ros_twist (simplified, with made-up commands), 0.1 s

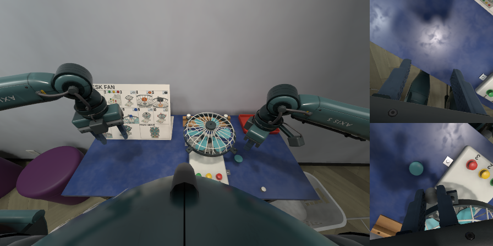R 352 -239 991, 0 0 -100, -72 70 0, 17. L 354 240 1039, -1 0 -100, 32 -95 -1, 57. Base. Head 0 48. Camera 108 0 1387, 67 0 -74, 0 -100 0

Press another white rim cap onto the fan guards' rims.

right_twist: {linear: {x: 0.002, y: 0.110, z: 0.049}, angular: {x: 0.00, y: 0.00, z: -0.09}}
right_gripper: {position: 0.000}
left_twist: {linear: {x: 0.000, y: 0.000, z: 0.000}, angular: {x: 0.00, y: 0.00, z: 0.00}}
left_gripper: {position: 0.057}
cmd_vel: {linear: {x: 0.000, y: 0.000}, angular: {z: 0.00}}
head: {pan: 0.00, tilt: 0.00}
